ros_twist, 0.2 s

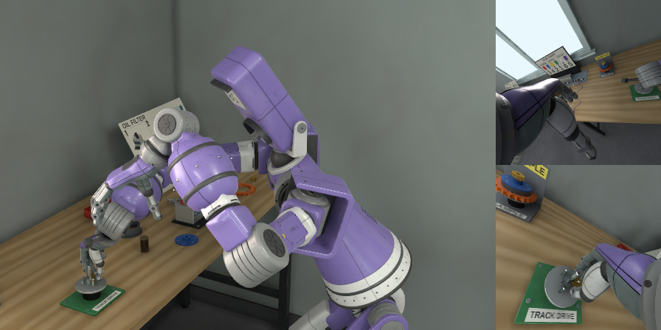R 606 11 65, 0 0 -100, 66 -75 0, 17, tips 15 29 124, 24 61 125, 6 62 125, -10 43 56. L 463 308 380, 0 0 -100, -100 0 0, 96, tips 15 12 123, 21 -106 124, 4 -106 125, -13 -107 122. Base. Camera 297 1460 933, -6 -93 -36, -100 6 1

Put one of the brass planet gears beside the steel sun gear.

right_twist: {linear: {x: 0.001, y: 0.000, z: -0.015}, angular: {x: 0.00, y: 0.00, z: 0.00}}
right_gripper: {position: 0.002}
right_thumb: {thumb_x: 0.000, thumb_y: 0.000, thumb_z: 0.000}
right_index: {index_x: 0.000, index_y: 0.000, index_z: 0.000}
right_middle: {middle_x: 0.000, middle_y: 0.000, middle_z: 0.000}
right_ring: {ring_x: 0.000, ring_y: 0.000, ring_z: 0.000}
left_twist: {linear: {x: 0.000, y: 0.000, z: 0.000}, angular: {x: 0.00, y: 0.00, z: 0.00}}
left_gripper: {position: 0.096}
left_thumb: {thumb_x: 0.000, thumb_y: 0.000, thumb_z: 0.000}
left_index: {index_x: 0.000, index_y: 0.000, index_z: 0.000}
left_middle: {middle_x: 0.000, middle_y: 0.000, middle_z: 0.000}
left_ring: {ring_x: 0.000, ring_y: 0.000, ring_z: 0.000}
cmd_vel: {linear: {x: 0.000, y: 0.000}, angular: {z: 0.00}}
